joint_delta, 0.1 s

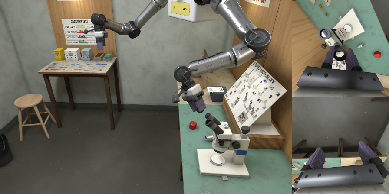R joints 35 25 -26 95 -141 114 51, 542 -253 1204, 1 1 -100, -39 -92 -1, 94. L joints -1 63 -27 103 37 -100 -146, 306 536 1080, -27 47 -84, 7 -86 -50, 33. Torso joints 667. Base. Camera 836 1172 1587, -34 -80 -49, -91 41 -3

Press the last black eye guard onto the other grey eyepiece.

L493506500480503513495490
